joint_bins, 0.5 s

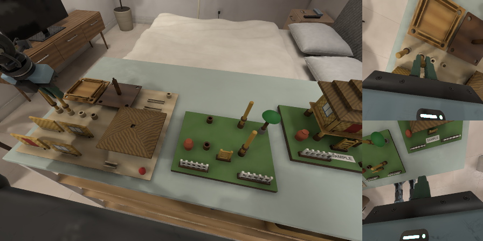R joints 13 130 27 111 128 -83 34, 421 -351 279, 0 -1 -100, -1 -100 1, 0. L joints 125 81 -97 100 -97 76 -148, 508 510 106, 28 5 -96, 19 -98 0, 11. Torso joints 390. Base. Head 12 51. Camera 195 15 467, 61 13 -78, 20 -98 0

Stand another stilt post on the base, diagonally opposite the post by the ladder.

128 128 128 128 128 128 128 0 137 126 139 128 134 148 127 0 128 128 128 128 128 128
